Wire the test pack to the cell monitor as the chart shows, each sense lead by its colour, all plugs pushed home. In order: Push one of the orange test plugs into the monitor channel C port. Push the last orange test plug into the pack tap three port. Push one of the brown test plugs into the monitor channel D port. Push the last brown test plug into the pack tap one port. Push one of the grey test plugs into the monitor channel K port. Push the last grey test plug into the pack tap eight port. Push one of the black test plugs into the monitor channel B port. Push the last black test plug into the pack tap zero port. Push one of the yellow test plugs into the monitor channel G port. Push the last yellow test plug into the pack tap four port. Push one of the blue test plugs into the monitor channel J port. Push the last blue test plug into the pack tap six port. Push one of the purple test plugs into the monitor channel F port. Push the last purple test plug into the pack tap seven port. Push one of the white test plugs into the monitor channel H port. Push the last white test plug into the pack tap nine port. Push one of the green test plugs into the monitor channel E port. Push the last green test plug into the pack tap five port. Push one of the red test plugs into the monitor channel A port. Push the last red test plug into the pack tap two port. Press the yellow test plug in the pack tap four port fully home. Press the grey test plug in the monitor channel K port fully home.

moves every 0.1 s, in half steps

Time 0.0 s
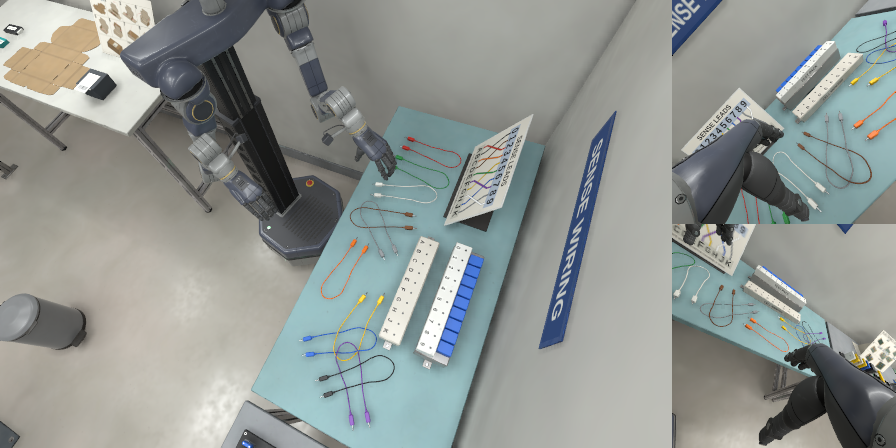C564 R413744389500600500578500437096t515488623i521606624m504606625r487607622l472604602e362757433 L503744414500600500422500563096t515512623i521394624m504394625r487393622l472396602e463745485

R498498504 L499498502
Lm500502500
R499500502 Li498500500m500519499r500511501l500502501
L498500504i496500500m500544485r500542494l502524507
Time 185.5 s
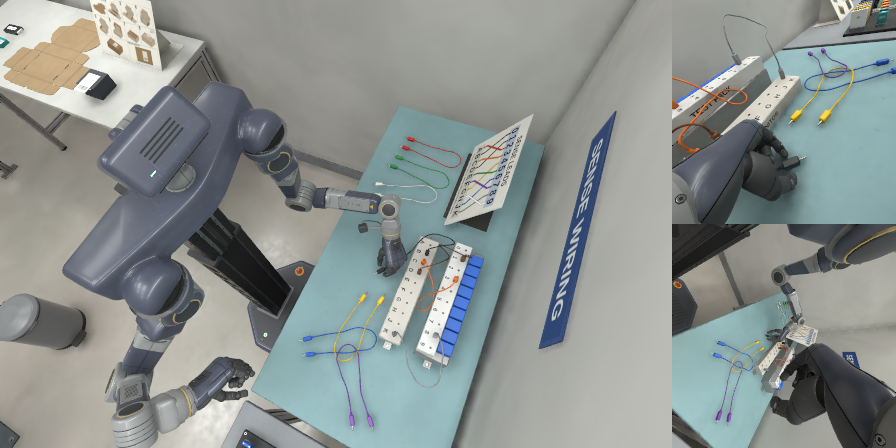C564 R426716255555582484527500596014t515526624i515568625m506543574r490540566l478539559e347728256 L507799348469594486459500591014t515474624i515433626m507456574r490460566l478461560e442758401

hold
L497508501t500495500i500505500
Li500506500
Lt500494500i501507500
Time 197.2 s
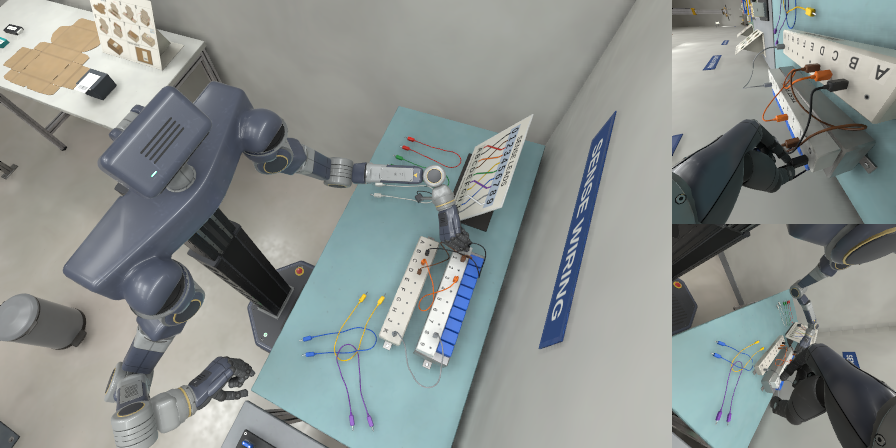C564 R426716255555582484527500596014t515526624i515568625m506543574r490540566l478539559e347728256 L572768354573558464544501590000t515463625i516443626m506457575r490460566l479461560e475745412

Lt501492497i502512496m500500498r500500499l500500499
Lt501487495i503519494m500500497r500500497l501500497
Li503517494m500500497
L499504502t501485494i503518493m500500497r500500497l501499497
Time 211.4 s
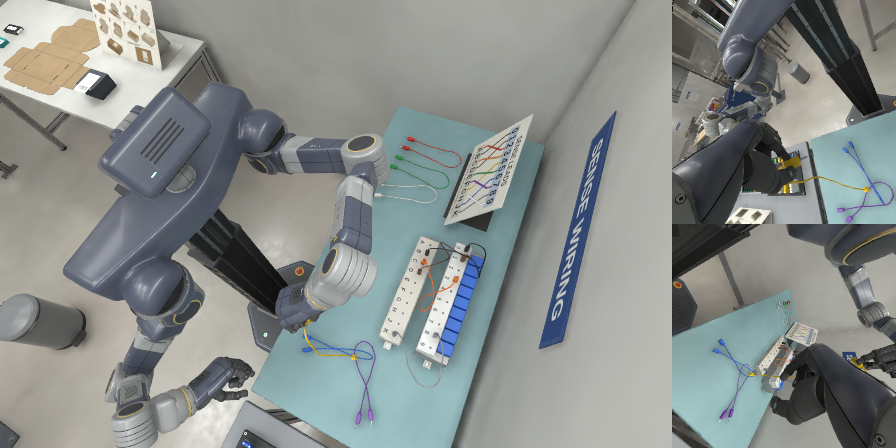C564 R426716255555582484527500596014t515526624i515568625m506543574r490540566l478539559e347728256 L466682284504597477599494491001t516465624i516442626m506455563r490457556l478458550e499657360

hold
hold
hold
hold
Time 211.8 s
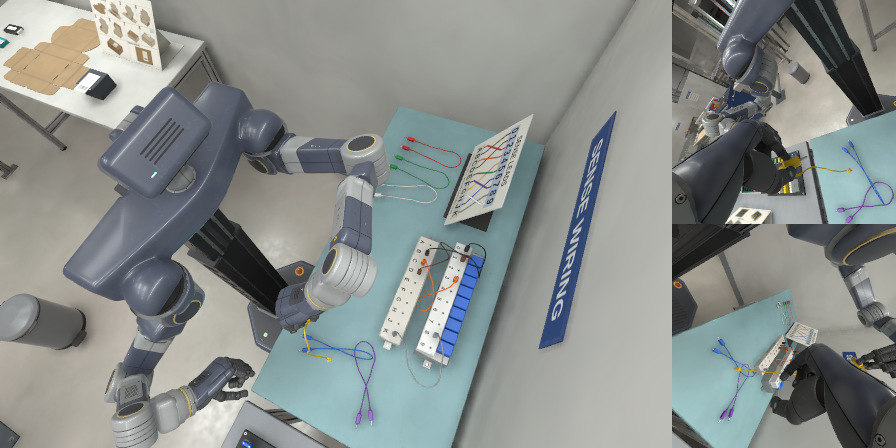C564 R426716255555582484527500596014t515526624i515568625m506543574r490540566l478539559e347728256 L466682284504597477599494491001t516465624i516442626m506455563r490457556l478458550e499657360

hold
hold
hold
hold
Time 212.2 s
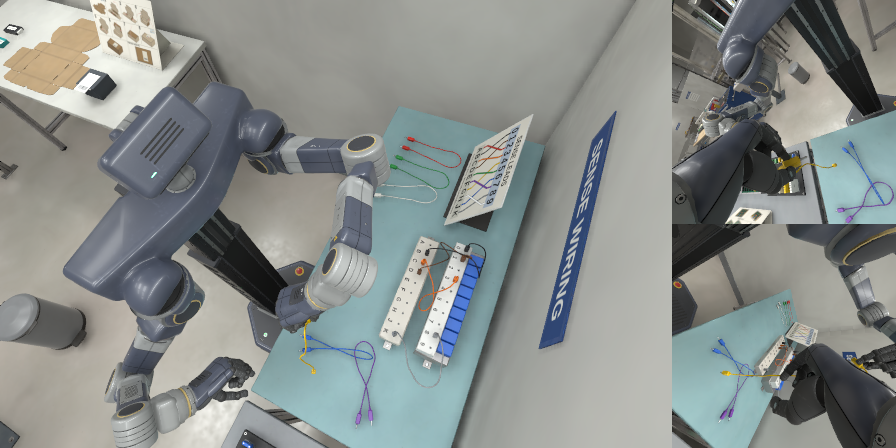C564 R426716255555582484527500596014t515526624i515568625m506543574r490540566l478539559e347728256 L466682284504597477599494491001t516465624i516442626m506455563r490457556l478458550e499657360

hold
hold
hold
hold
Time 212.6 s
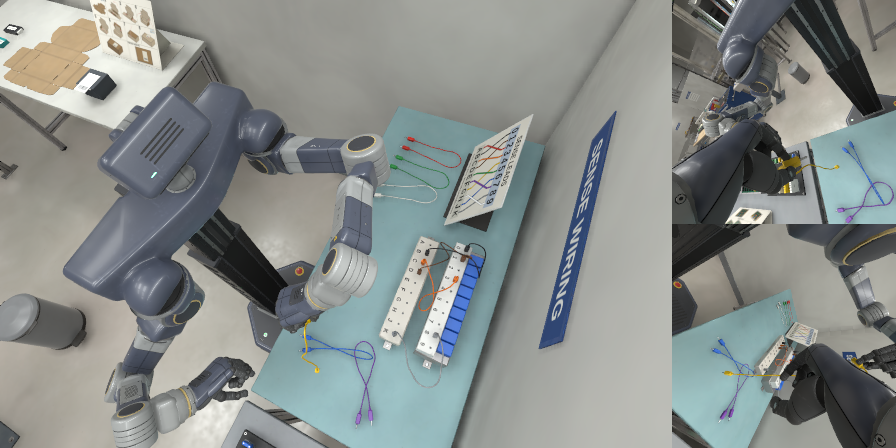C564 R426716255555582484527500596014t515526624i515568625m506543574r490540566l478539559e347728256 L466682284504597477599494491001t516465624i516442626m506455563r490457556l478458550e499657360

hold
hold
hold
hold
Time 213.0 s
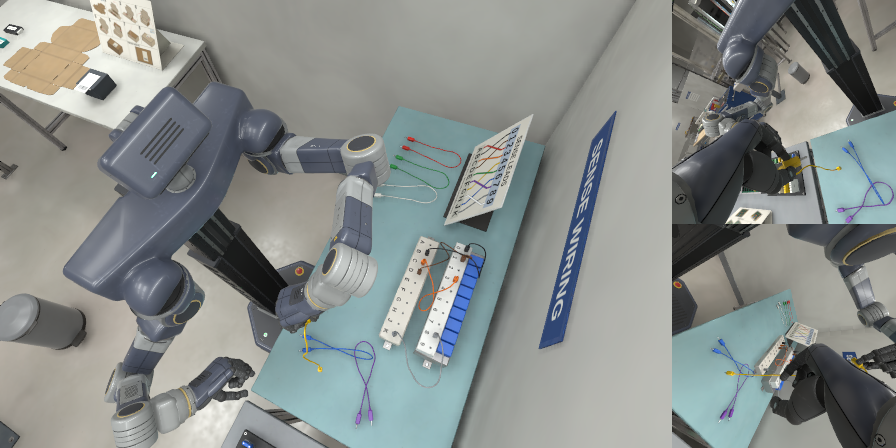C564 R426716255555582484527500596014t515526624i515568625m506543574r490540566l478539559e347728256 L466682284504597477599494491001t516465624i516442626m506455563r490457556l478458550e499657360

hold
hold
hold
hold
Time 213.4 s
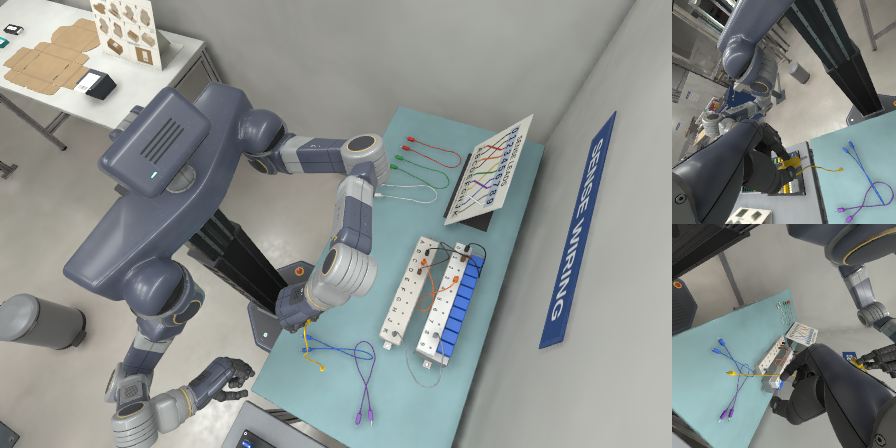C564 R426716255555582484527500596014t515526624i515568625m506543574r490540566l478539559e347728256 L466682284504597477599494491001t516465624i516442626m506455563r490457556l478458550e499657360

hold
hold
hold
hold
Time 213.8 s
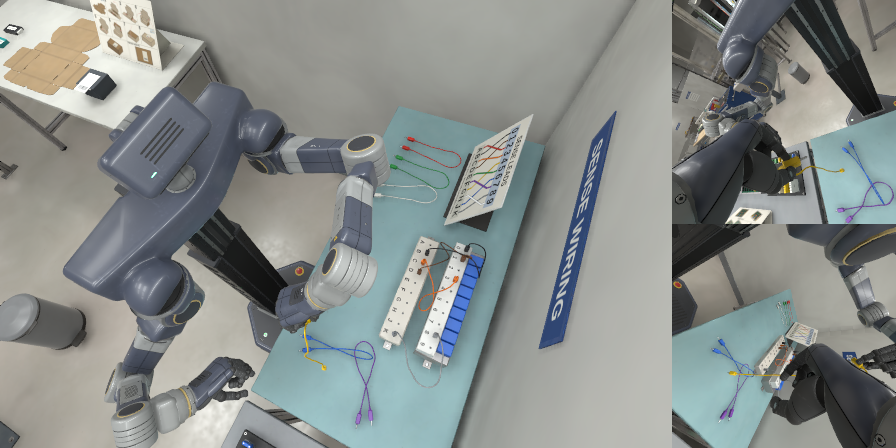C564 R426716255555582484527500596014t515526624i515568625m506543574r490540566l478539559e347728256 L466682284504597477599494491001t516465624i516442626m506455563r490457556l478458550e499657360

hold
hold
hold
hold
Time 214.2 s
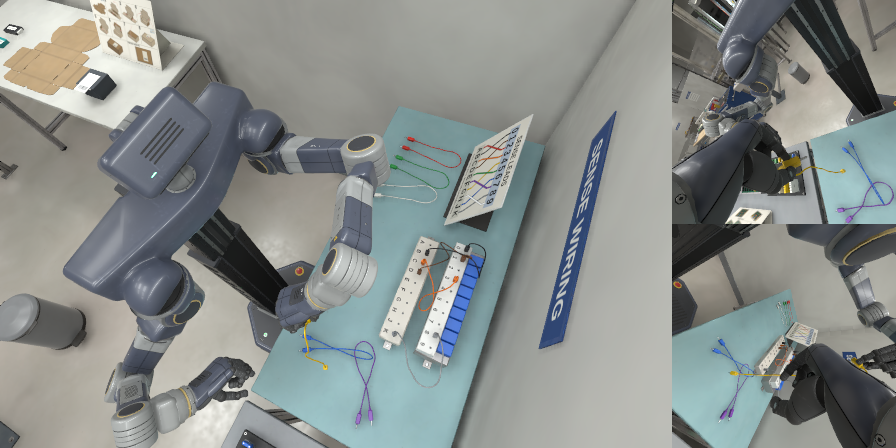C564 R426716255555582484527500596014t515526624i515568625m506543574r490540566l478539559e347728256 L466682284504597477599494491001t516465624i516442626m506455563r490457556l478458550e499657360

hold
hold
hold
hold
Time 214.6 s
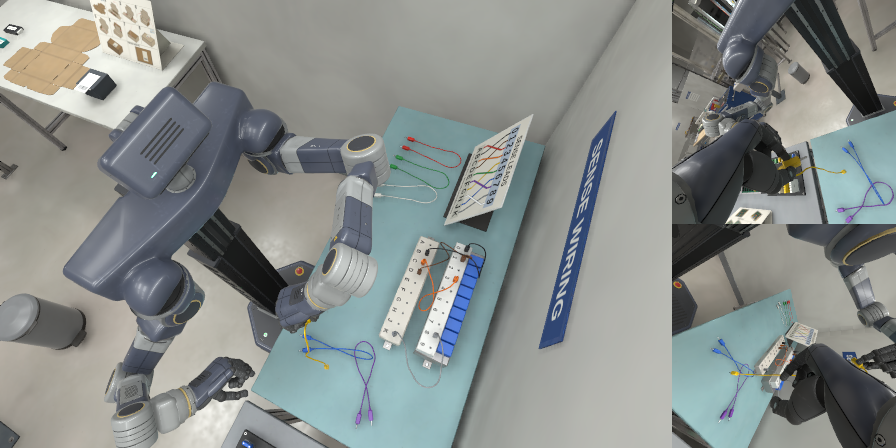C564 R426716255555582484527500596014t515526624i515568625m506543574r490540566l478539559e347728256 L466682284504597477599494491001t516465624i516442626m506455563r490457556l478458550e499657360

hold
hold
hold
hold
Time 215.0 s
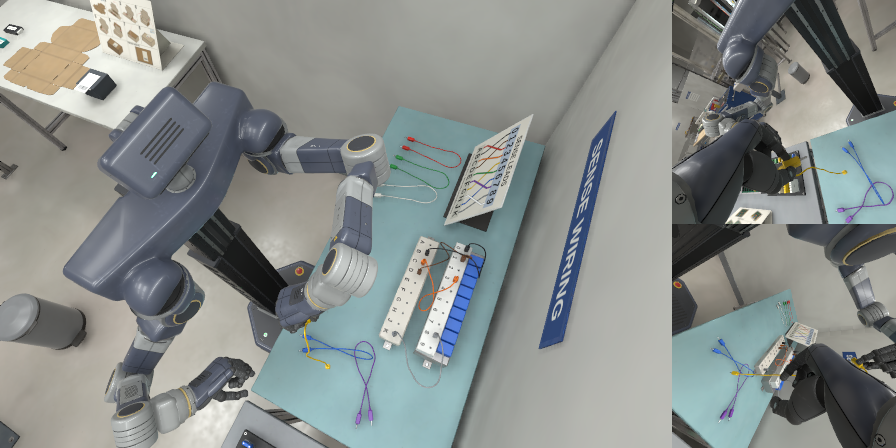C564 R426716255555582484527500596014t515526624i515568625m506543574r490540566l478539559e347728256 L466682284504597477599494491001t516465624i516442626m506455563r490457556l478458550e499657360

Lt499490497
hold
hold
hold
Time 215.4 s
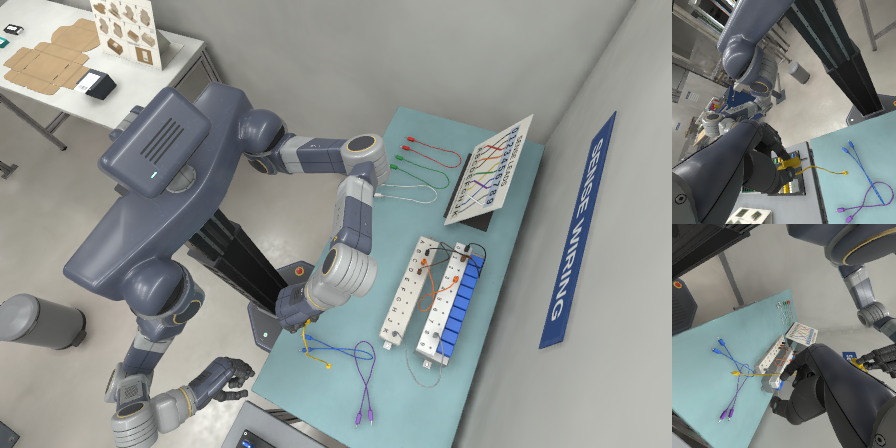C564 R426716255555582484527500596014t515526624i515568625m506543574r490540566l478539559e347728256 L466682284504597477599494491002t515465624i516442626m506455563r490457556l478458550e499657360

hold
hold
hold
L488506540491492501500t502489497
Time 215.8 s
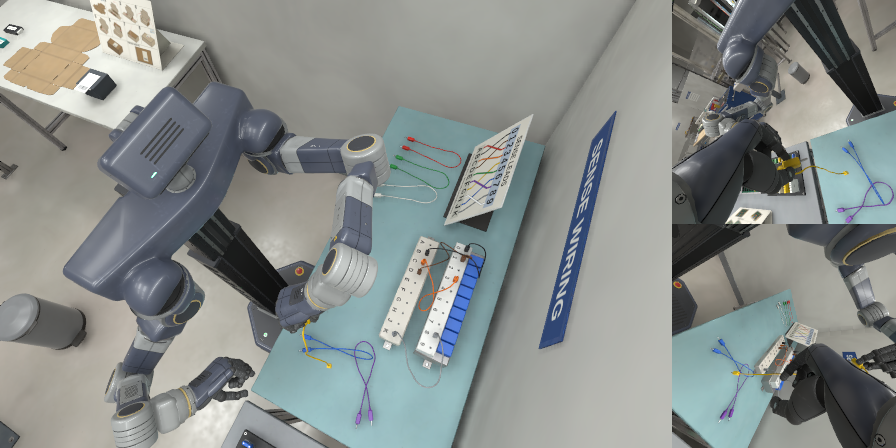C564 R426716255555582484527500596014t515526624i515568625m506543574r490540566l478539559e347728256 L466682284504597477599494491002t515465624i516442626m506455563r490457556l478458550e499657360

L477514577482484501500
L484514603478482502500t502487496i502512496
L495508612480482502500t502485495i502515495
L503506614481482503500t502483494i503517494
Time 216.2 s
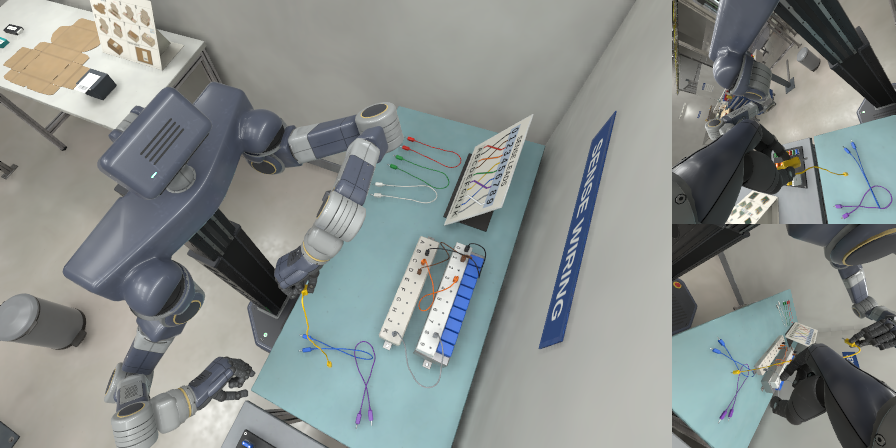C564 R426716256555582484527500596014t515526624i515568625m506543574r490540566l478539559e347728256 L464684303507593464600494505001t515465624i516442626m506455563r490457556l478458550e508660387

L505506610482482501500t502481492i503519492e505542640
L505512608483480499500t503479491i504521491
L506520606483480499500t503478491i504522490
L506542596482478501500
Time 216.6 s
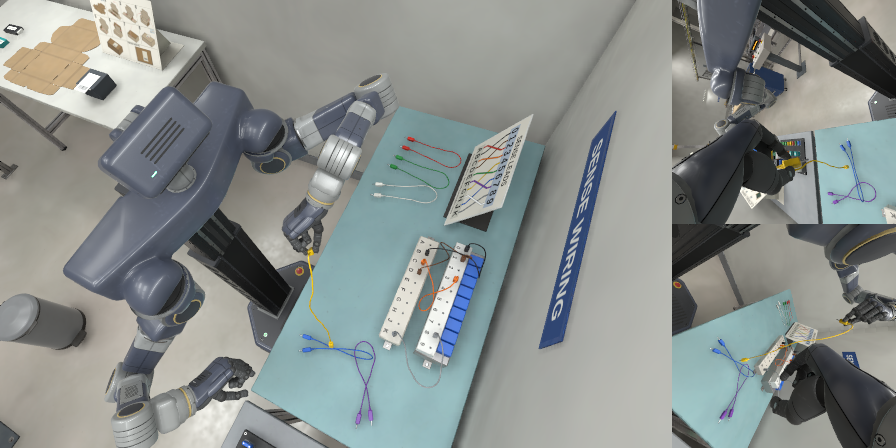C564 R426716255555582484527500596014t515526624i515568625m506543574r490540566l478539559e347728256 L466686323512588454598496518000t515464624i518442626m506455563r490457556l478458550e506670418

L507568578480478501500i501522490
L505588552482480501500
L503600525484482502500t506478491
L508602506486482503500e437606554
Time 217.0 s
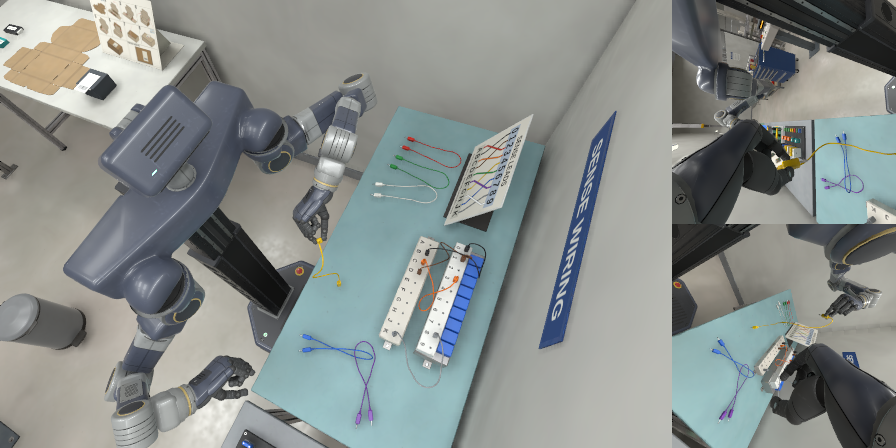C564 R426716256555582484527500596014t515526624i515568625m506543574r490540566l478539559e347728256 L468705337520580443593502536000t514464624i516442625m506455563r490457556l478458550e494692441

L516600498486482503500e430604538
L529594492485480500500
L544588488483478495500
L559580483481474492500
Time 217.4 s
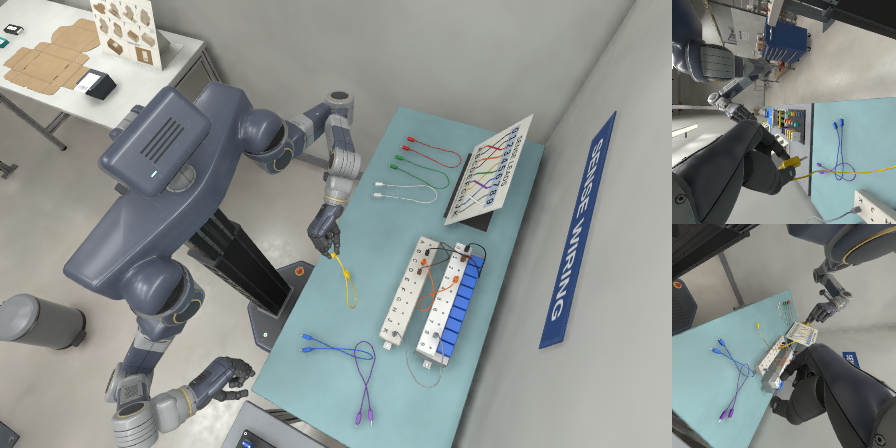C564 R426716255555582484527500596014t515526624i515568625m506543574r490540566l478539559e347728256 L475726334529572438587507549001t516464624i516443625m506455563r490457556l478458550e477714448

L569572479482470491500
L574568476484470491500
L575566475486472492500
L577564475486472492500
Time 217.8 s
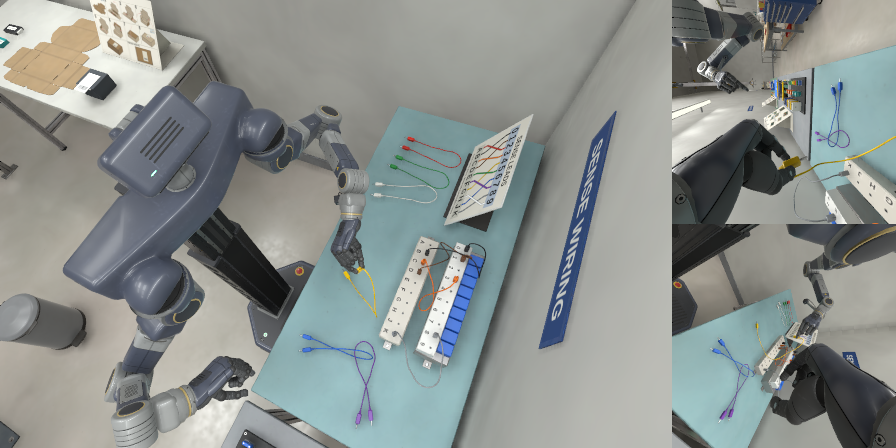C564 R426716256555582484527500596014t515526624i515568625m506543574r490540566l478539559e347728256 L491741328547562437575510565001t516464624i516443625m506455563r490457556l478458550e466727447

L579564476485474494500
L577566475487474495500e474552463
L574568476487474495500e474552457
L572570478486474497500e474550453
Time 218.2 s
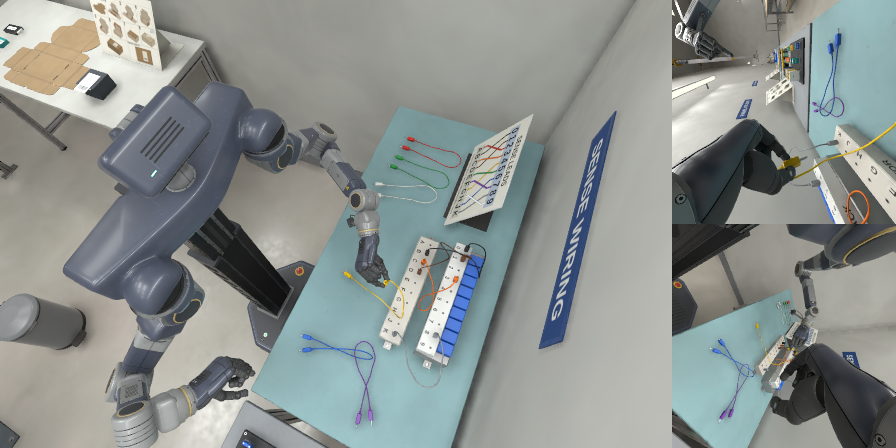C564 R426716256555582484527500596014t515526624i515568625m506543574r490540566l478539559e347728256 L508755322561553441562515577001t516464624i516443625m506455563r490457556l478458550e460738439

L569576479486472497500
L553586481489474495500
L537594485491476496500
L522582494494484498500
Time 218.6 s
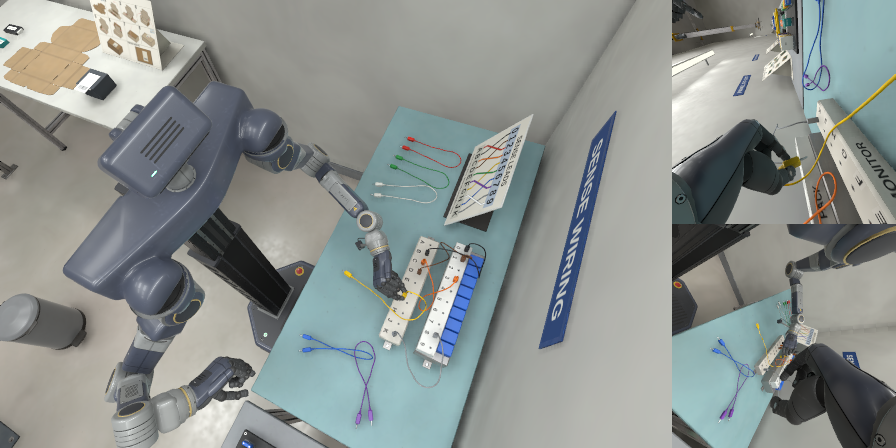C564 R426716255555582484527500596014t515526624i515568625m506543574r490540566l478539559e347728256 L521773317573547449546521586001t516464624i516443625m506455563r490457556l478458550e451749427

L510560497498492499500
L504532502t502480492i503520492
Lt501486495i502513495
Lt501490497i502509497
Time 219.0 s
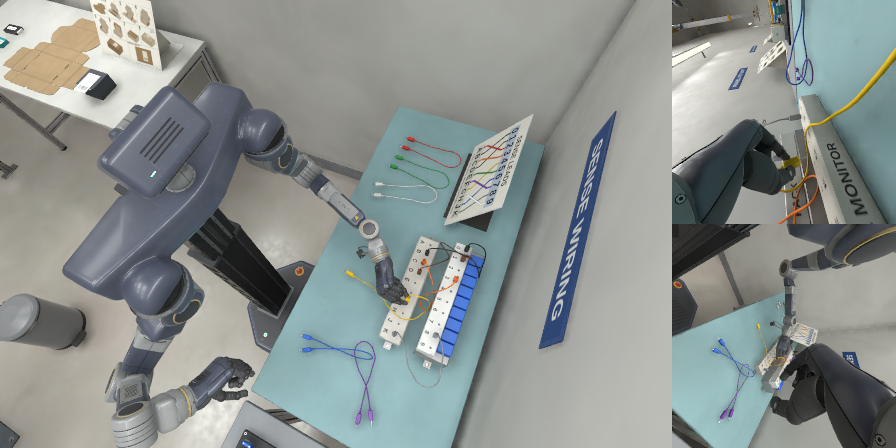C564 R426716255555582484527500596014t515526624i515568625m506543574r490540566l478539559e347728256 L522781317575546452543522587001t516464624i516442626m506455563r490457556l478458550e447752421

L499500502
Li502511497
L499500502506500496500e503498503
L499502502513500490500e518492514
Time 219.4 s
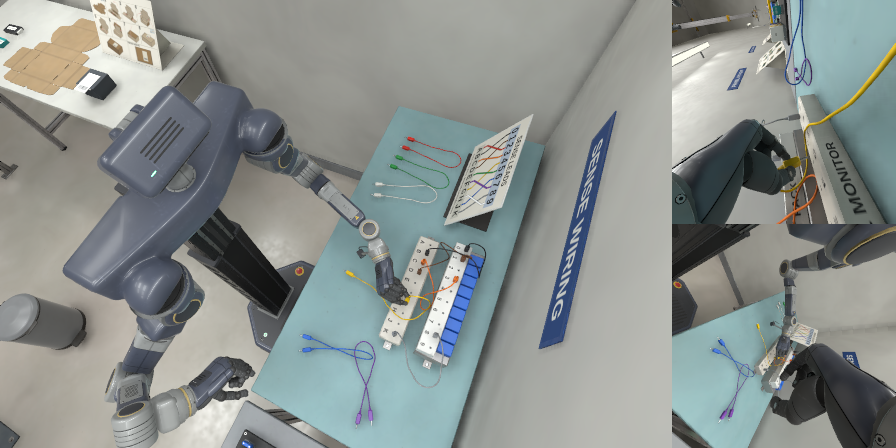C564 R426716255555582484527500596014t515526624i515568625m506543574r490540566l478539559e347728256 L523782317575546452544520588001t516465624i516442626m506455563r490457556l478458550e447752421

L497502501518500488500
L497502501519500486500e535484521
L500500500517500485500
L498502499516500487500
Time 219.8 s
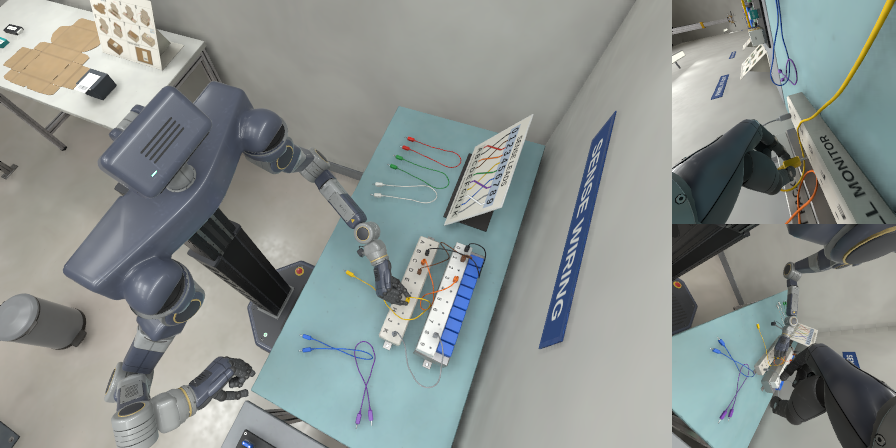C564 R426716255555582484527500596014t515526624i515568625m506543574r490540566l478539559e347728256 L523782317580544458545503589001t516465624i516442626m506455563r490457556l478458550e453750425

L497500501510500491500
hold
hold
hold
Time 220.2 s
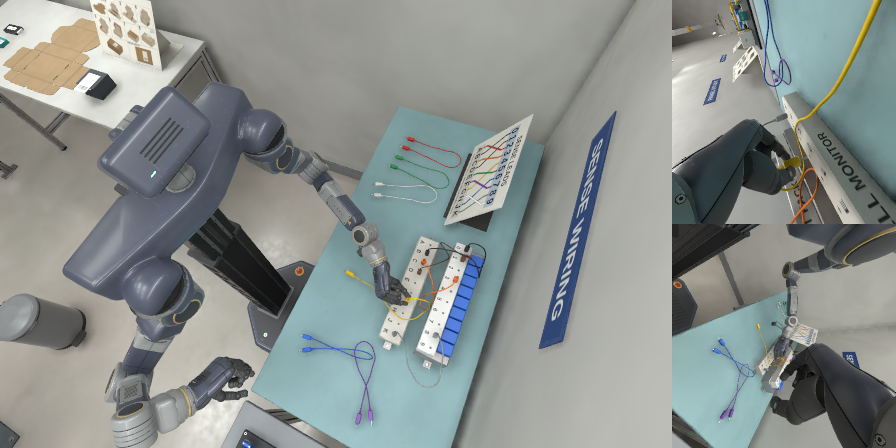C564 R426716255555582484527500596014t515526624i515568625m506543574r490540566l478539559e347728256 L523782317581543460545497589001t516465624i516442626m506455563r490457556l478458550e452751424

hold
hold
L497498501
L498498499
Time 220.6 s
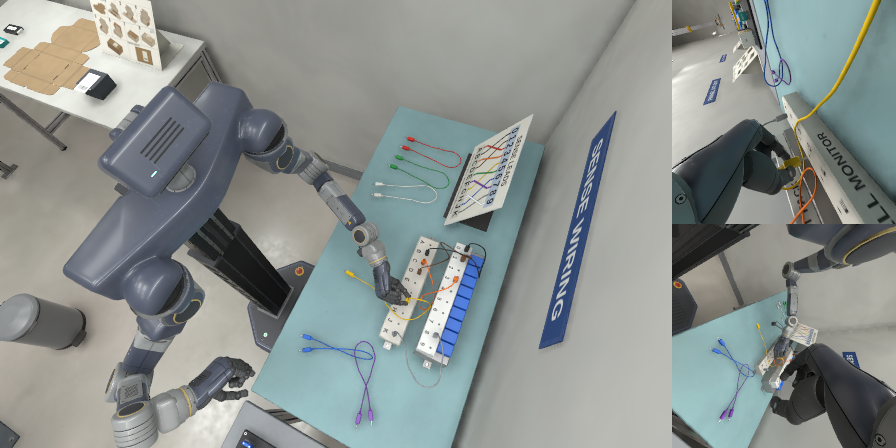C564 R426716255555582484527500596014t515526624i515568625m506543574r490540566l478539559e347728256 L523782317581543460545497589001t516465624i516442626m506455563r490457556l478458550e451751423

hold
hold
hold
L497500501494500498500
L498502506493500497500e537474530
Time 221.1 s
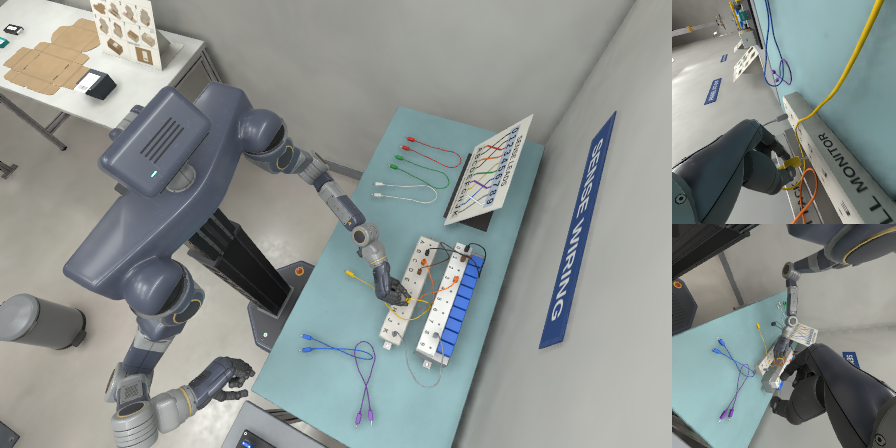C564 R426716255555582484527500596014t515526624i515568625m506543574r490540566l478539559e347728256 L523782316581542460545499589001t516465624i516442626m506455563r490457556l478458550e453750424

L501506509494500498500e531480524
L500508506e508494506
L498510504e495504496
L499508502e492506494
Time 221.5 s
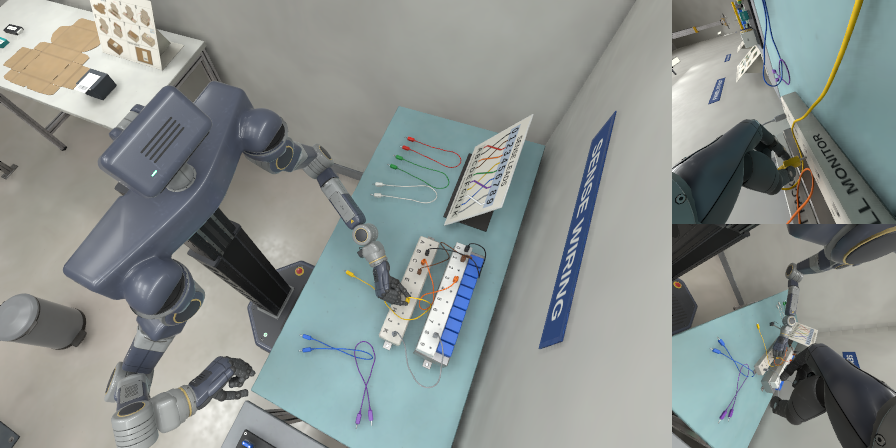C564 R426716256555582484527500596014t515526624i515568625m506543574r490540566l478539559e347728256 L523784317582540459545500589001t516465624i516442626m506455563r490457556l478458550e456748427

Le493504495
Lt502488496i502513495
Lt502486495i502516494
Lt502483494i503518493
